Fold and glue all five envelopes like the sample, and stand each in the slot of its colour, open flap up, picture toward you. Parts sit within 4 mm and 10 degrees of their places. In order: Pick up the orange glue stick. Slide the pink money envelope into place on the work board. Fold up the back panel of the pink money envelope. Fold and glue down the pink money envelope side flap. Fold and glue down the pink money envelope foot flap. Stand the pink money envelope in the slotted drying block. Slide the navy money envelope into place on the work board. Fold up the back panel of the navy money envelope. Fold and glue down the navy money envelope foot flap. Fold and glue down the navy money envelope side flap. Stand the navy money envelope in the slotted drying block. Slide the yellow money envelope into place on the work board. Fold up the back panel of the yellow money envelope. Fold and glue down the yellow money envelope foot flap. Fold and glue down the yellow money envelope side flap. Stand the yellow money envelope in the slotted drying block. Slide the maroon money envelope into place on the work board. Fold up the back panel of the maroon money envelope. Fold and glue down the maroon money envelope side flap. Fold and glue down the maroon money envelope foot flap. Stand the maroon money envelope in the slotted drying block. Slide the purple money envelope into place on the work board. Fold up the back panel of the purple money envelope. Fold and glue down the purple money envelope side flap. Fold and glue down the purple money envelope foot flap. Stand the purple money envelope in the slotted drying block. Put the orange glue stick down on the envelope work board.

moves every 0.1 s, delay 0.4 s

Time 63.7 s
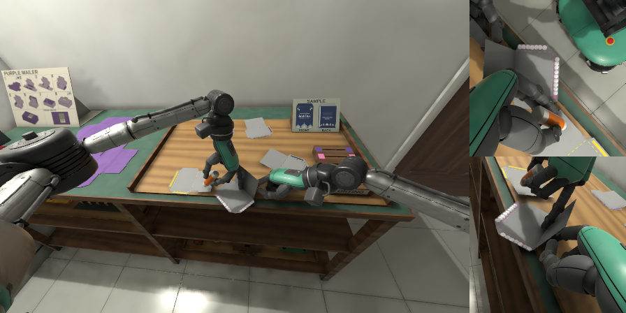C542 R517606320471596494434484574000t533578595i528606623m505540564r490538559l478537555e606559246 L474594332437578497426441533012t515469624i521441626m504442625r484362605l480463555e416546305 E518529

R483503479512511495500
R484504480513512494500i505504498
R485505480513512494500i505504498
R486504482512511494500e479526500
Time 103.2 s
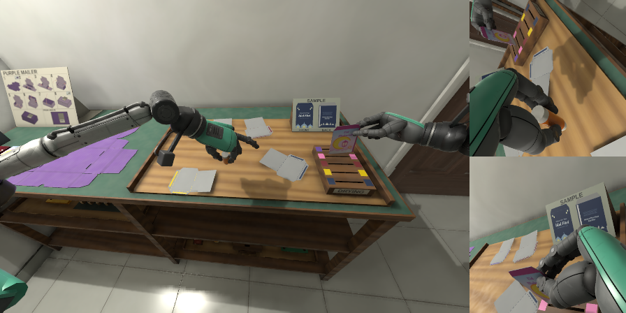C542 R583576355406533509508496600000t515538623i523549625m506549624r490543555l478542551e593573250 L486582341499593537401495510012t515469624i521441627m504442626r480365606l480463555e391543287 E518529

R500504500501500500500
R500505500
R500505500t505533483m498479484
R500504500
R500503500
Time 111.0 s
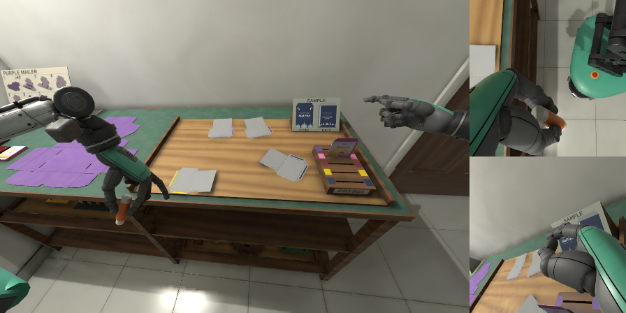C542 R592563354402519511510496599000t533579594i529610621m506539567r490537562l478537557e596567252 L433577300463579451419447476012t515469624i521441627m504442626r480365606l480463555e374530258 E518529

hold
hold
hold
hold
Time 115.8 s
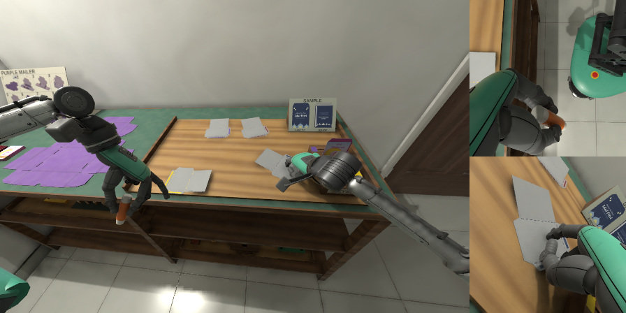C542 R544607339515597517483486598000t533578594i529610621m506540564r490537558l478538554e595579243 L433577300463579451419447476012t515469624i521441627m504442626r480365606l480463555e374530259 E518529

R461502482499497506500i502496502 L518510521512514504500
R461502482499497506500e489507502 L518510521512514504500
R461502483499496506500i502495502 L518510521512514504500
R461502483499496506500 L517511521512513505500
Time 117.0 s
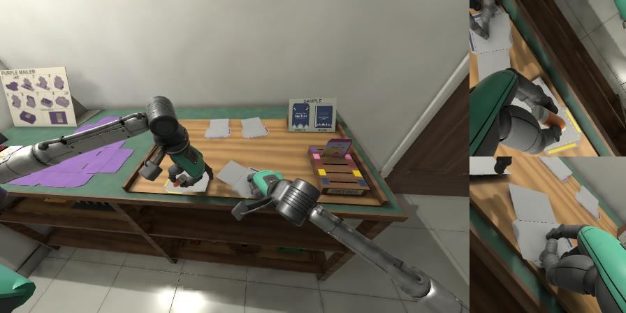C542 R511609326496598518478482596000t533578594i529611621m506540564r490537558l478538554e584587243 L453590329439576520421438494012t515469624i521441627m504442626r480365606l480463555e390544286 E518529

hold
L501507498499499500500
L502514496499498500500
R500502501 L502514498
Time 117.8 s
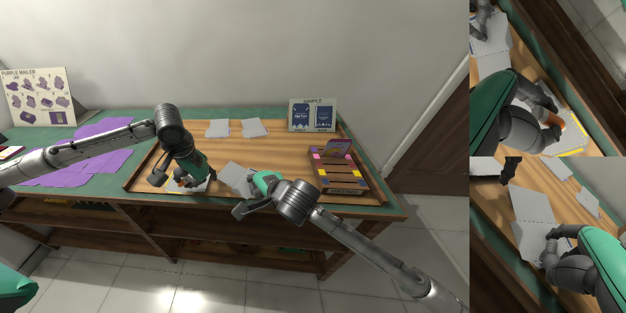C542 R511609326496598517477482596000t533578594i529610621m506540564r490537558l478538554e584587243 L455594330438575523422438494012t515469624i521441627m504442626r480365606l480463555e390545286 E518529

Ri500498501 L506501537501512499500
L508501539501512498500
L512501535502509498500
L516501530502506499500
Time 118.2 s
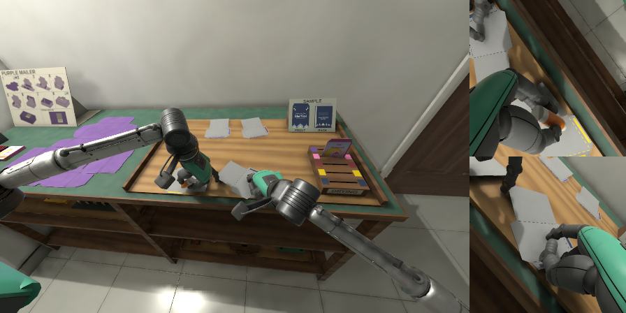C542 R511609326496598518477482596000t533578594i529609621m506540564r490537558l478538554e584587243 L456596332438575523422438494012t515469624i521441627m504442626r480365606l480463555e392547288 E518529

L518500525501504499500
L513500515
hold
L500500500501501500500
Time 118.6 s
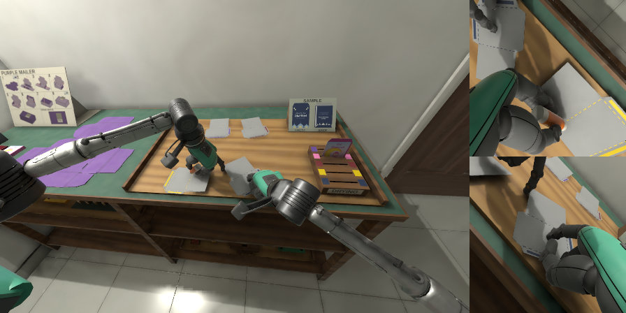C542 R511609326496598518477482596000t533578594i529610621m506540564r490537558l478538554e584587243 L460597347444576533420440505012t515469624i521441627m504442626r480365606l480463555e398548293 E518529

R500501499i500496502
hold
hold
R500492500i500497501 L493495500
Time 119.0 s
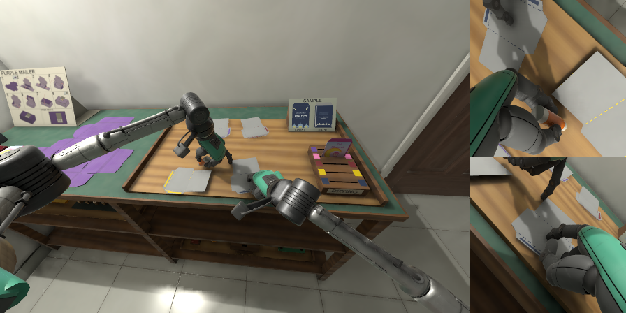C542 R511609326496598518477482596000t533578594i529610621m506540564r490537558l478538554e584587243 L465597355446577535420440508012t515469624i521441627m504442626r480365606l480463555e404549297 E518529

R503483500i501497501 L490491499499499499500
R514477494i500498500 L502490498499494495500
R527478486499499500500i500501499 L520492497498488491500
R539484480i500502499 L529493497498485489500
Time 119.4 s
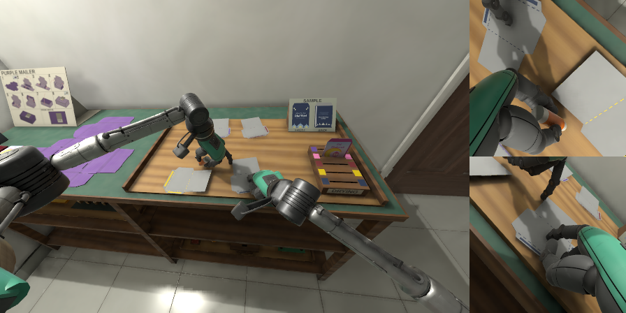C542 R511609326496598518477482596000t533578594i529610622m506540564r490537558l478538554e584587243 L465597355446576536420440508012t515469624i521441627m504442626r480365606l480463555e403549297 E518529

R544491478500499500500i500503499e538486469 L530494498498485488500
R545495477500498500500 L529493498498486488500
R545494476 L529493497498486488500
R545495476499499500500 L529494497498485488500e507502504
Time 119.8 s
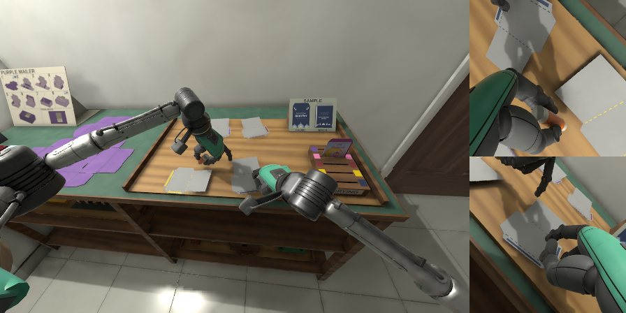C542 R517601323496599517477483596000t533578594i529607622m506540564r490537558l478538554e589585242 L467594354449580530416446502012t515469624i521441627m504442626r480365606l480463555e403549297 E518529

R542495478499499500500 L529493498499485487500
R526497486 L528493497498485488500
R509499495 L528494497498486488500
R501500500 L527494498498486488500
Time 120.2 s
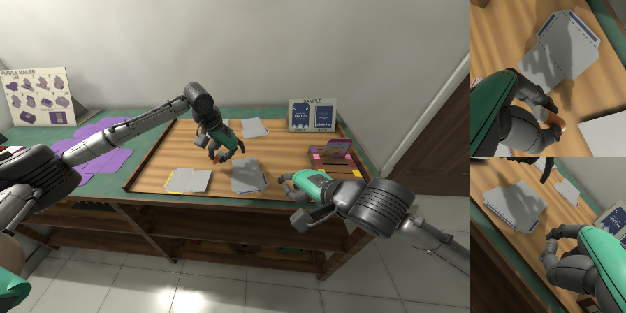C542 R536598314496598517475482595000t533578594i529610621m506540564r490537558l478538554e605578227 L480591352459589518409461484012t515469624i521441627m504442626r480365606l480463555e408551300 E518529

L527494497498485488500
L528494496498485488500
L528494496499486488500
L528494497499486488500
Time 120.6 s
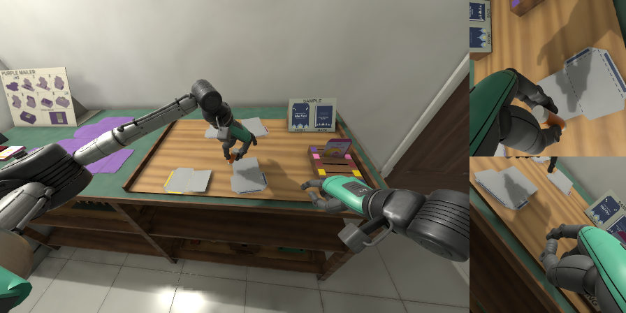C542 R547596307495598517474483595000t533578594i529610621m506540564r490537558l478538554e613571215 L492589351473596507409477465012t515469624i521441627m504442626r480365606l480463555e411552302 E518529

L527496497498486488500
L524507496498487489500e506508500
L519517497499490491500
L510515498499494495500
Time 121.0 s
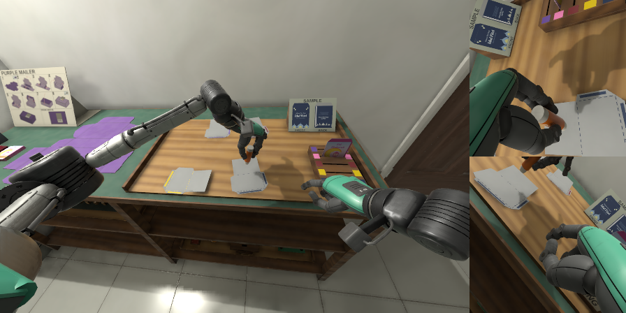C542 R547596307495599516474483595000t533578594i529610621m506540564r490537558l478538554e613571215 L505587349489599500416491446012t515469624i521441627m504442626r480365606l480463555e415555302 E518529

L503506499
hold
hold
hold
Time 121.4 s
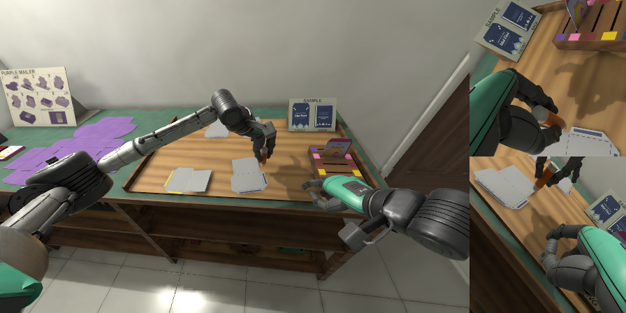C542 R547596307496599516474483595000t533578594i529610621m506540564r490537558l478538554e613571215 L516589348505600497427502432012t515469624i521441627m504442626r480365606l480463555e418558302 E518529

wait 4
L499501500501493500500
L498503500501485500500
L498504499501481500500
L498504499501481500500
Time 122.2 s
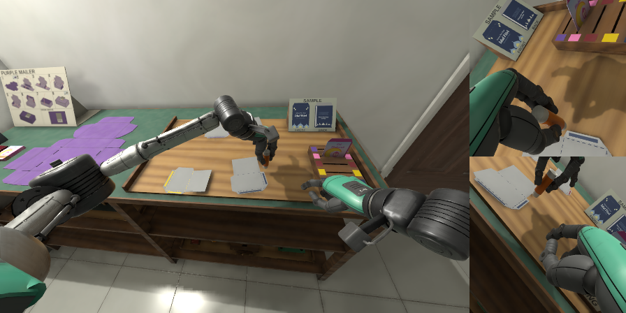C542 R547596307496599516474483595000t533578594i529610621m506540564r490537558l478538554e613571215 L516591348506600497428503431012t515469624i521441627m504442626r480365606l480463555e418559302 E518529

L498504499501481500500
L498504500501481500500
L498504499501481500500
L498504499500482500500
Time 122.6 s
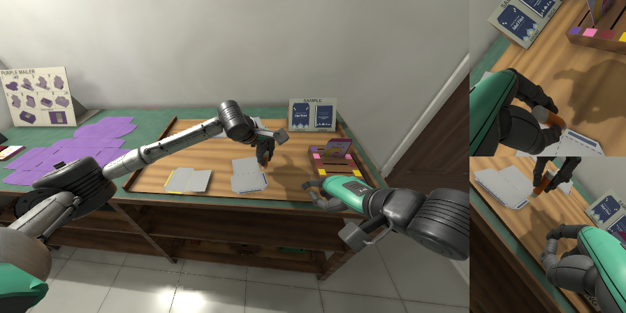C542 R547596307496599516474483595000t533578594i529610621m506540564r490537558l478538554e613571215 L516592348507600500444504417012t515469624i521441627m504442626r480365606l480463555e419561302 E518529

L499504499500482500500e511502502
L499505500501483500500
L499507500501489500500
L499511499
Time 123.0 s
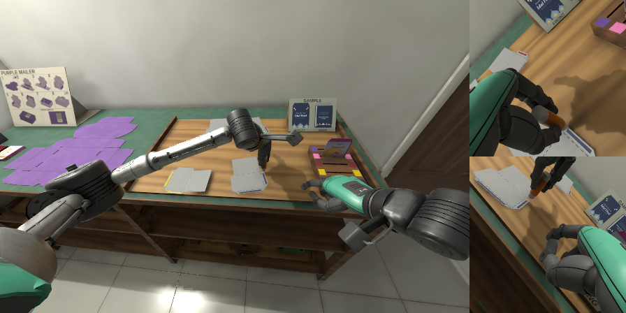C542 R547596307496599516474483595000t533578594i529610621m506540564r490537558l478538554e613571215 L515594348507600503470505405012t515469624i521441627m504442626r480365606l480463555e422563302 E518529

hold
L500503499
hold
hold
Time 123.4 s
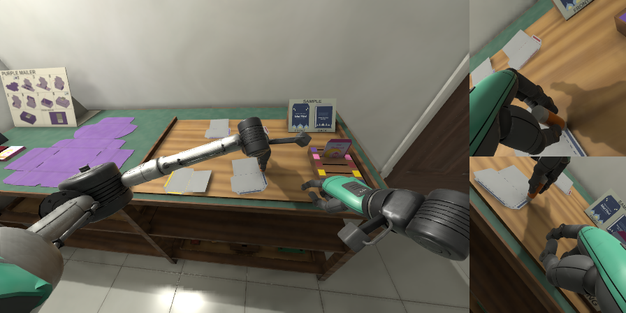C542 R547597308495599516474483595000t533578594i529610621m506540564r490537558l478538554e613571216 L514597348507600505489505401012t515469624i521441627m504442626r480365606l480463555e426565303 E518529

L500502498499501500500
L500502496499503500500
L500502495500504501500
L500502494500504501500
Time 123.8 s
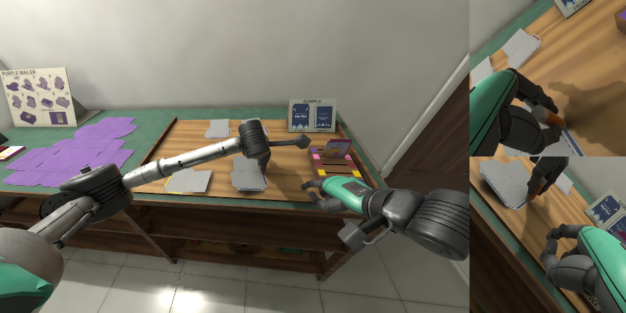C542 R547597308496599516474483595000t533578594i529610621m506540564r490537558l478538554e613571216 L514598348507600505489506401012t515468624i521441627m504442626r480365606l480463555e426566302 E518529

L501502494500504500500
L501502494499504500500
L500502494499504500500
L500502495499504500500
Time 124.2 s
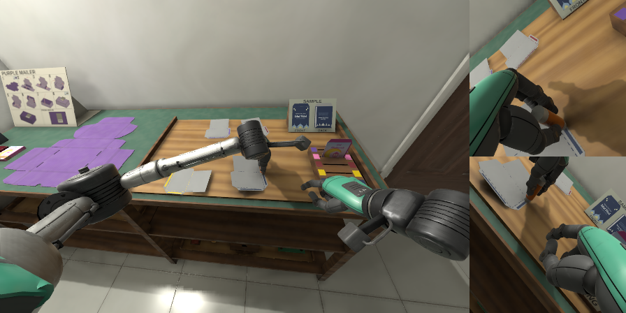C542 R547597308496599516474483595000t533578594i529610621m506540564r490537558l478538554e613571216 L514598347507600505486506401012t515468624i521441627m504442626r480365606l480463555e425566302 E518529

L500502495500504500500
L500502494500504500500
L500502494500504500500
L500502495499504501500
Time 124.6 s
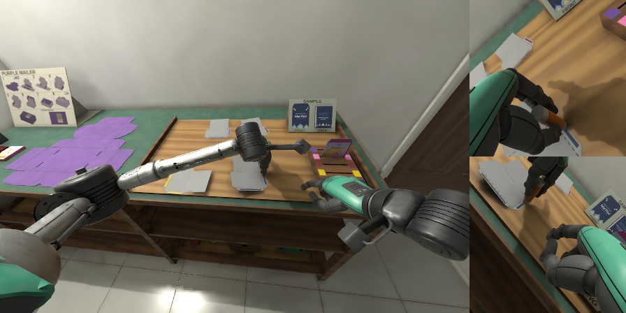C542 R547597308496599516474483595000t533578594i529610621m506540564r490537558l478538554e613571216 L515598345507600504481506402012t515468624i521441627m504442626r480365606l480463555e424566302 E518529

L500502495499504501500
L500502494499505500500
L500502494500504500500
L500502495500504500500
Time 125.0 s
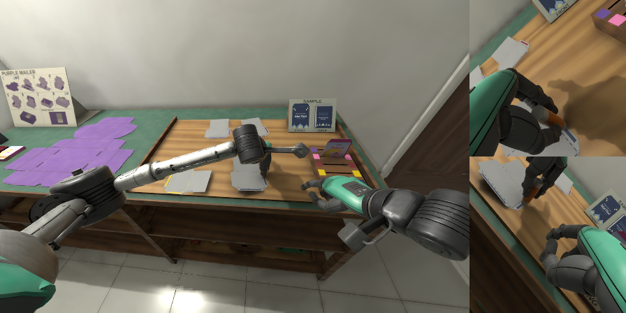C542 R547597308496599516474483595000t533578594i529610621m506540564r490537558l478538554e613571216 L515598343508600504476506403012t515468624i521441627m504442626r480365606l480463555e422566301 E518529

L501502495500504500500
L500502495499504500500
L500502494499504500500
L500502494500504501500
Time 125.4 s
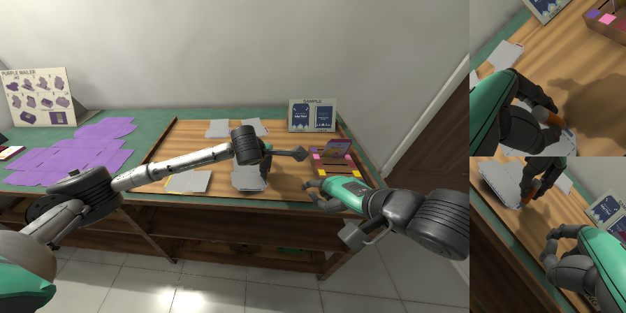C542 R547597308496599516474483595000t533578594i529610621m506540564r490537558l478538554e613571216 L515598341508600504471506405012t515468624i521441627m504442626r480365606l480463555e421566301 E518529

L501502494500504501500
L500502495499504500500
L500502495499504500500
L500501495500504500500
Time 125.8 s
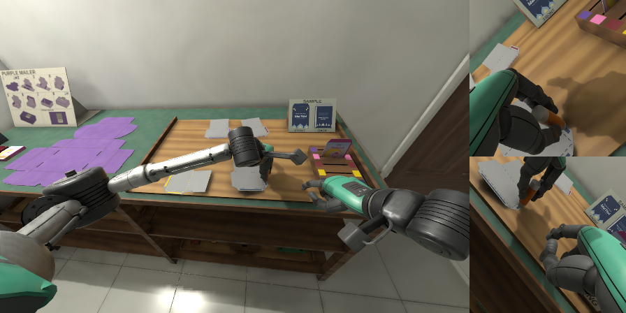C542 R547597308496599516474483595000t533578594i529610621m506540564r490537558l478538554e613571216 L515598339508600503466506406012t515468624i521441627m504442626r480365606l480463555e420566300 E518529

L500497496500503500500
L500492497500503500500
L499491497500507500500
L497495496500513500500e488491499
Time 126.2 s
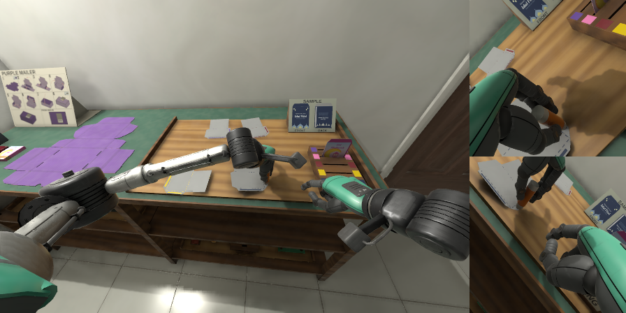C542 R547597308496599516474483595000t533578594i529610621m506540564r490537558l478538554e613571216 L516598337508600503461506408012t515468624i521441627m504442626r480365606l480463555e419565300 E518529

L495498495500516500500
L495498494500516500500
L495499494500516500500
L495499495500516500500
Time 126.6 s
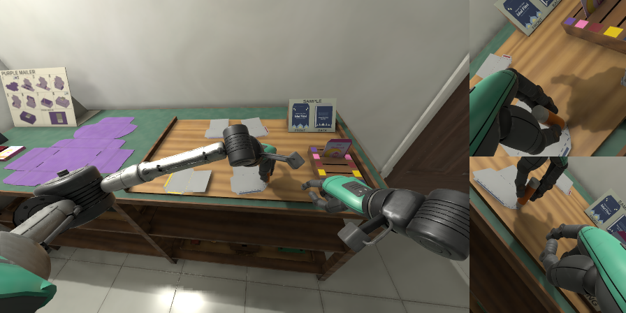C542 R547597308495599516474483595000t533578594i529610621m506540564r490537558l478538554e613571215 L515595335508600502453506412012t515469624i521441627m504442626r480365606l480463555e417564300 E518529

L495499495499516500500
L496498495499516500500
L496498495500516500500
L496499495500514499500
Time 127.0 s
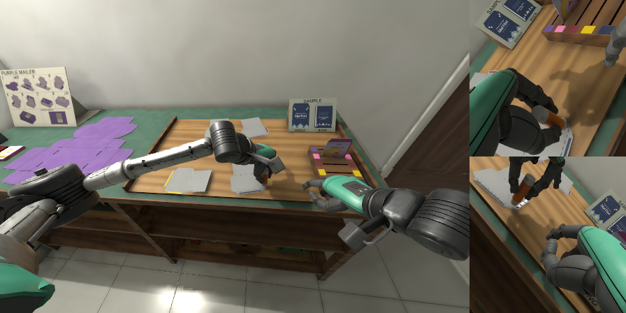C542 R547596307496599516474483595000t533578594i529610621m506540564r490537558l478538554e613571215 L513595333508600501434505425012t515469624i521441627m504442626r480365606l480463555e411561298 E518529

L497500497500509500500
L499500498
hold
hold
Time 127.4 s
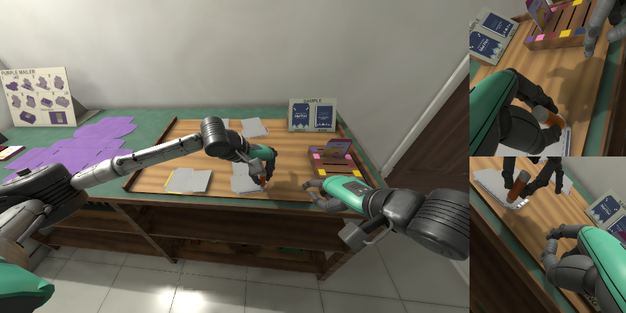C542 R547596307496599516474483595000t533578594i529610621m506540564r490537558l478538554e613571215 L512594331507600499418505443012t515469624i521441627m504442626r480365606l480463555e407559297 E518529

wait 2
L500505499499500499500
L500510498
L500510498
L500507499
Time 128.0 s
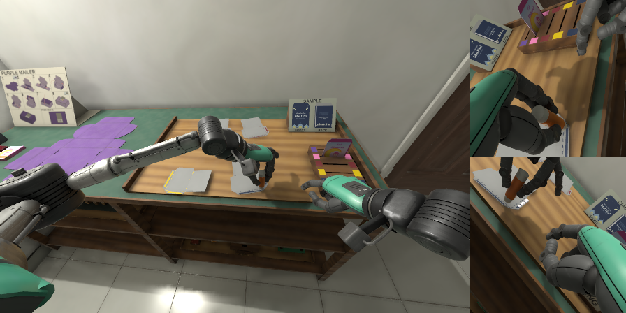C542 R547596307496599516474483595000t533578594i529610621m506540564r490537558l478538554e613571215 L511594330507600498415505447012t515469624i521441627m504442626r480365606l480463555e406558296 E518529

L498504500500501500500
L496503500500503501500
L495503500500504501500
L494503500499505500500
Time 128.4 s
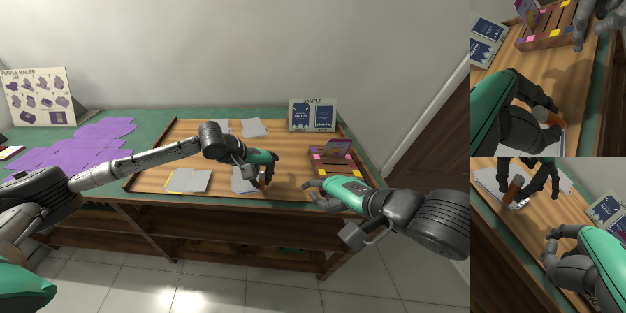C542 R547596307496599516474483595000t533578594i529610621m506540564r490537558l478538554e613571215 L511597330508600497415505447012t515469624i521441627m504442626r480365606l480463555e406560295 E518529

L493503500499505500500
L493503499500504501500
L494503499500504501500
L494503499500504500500
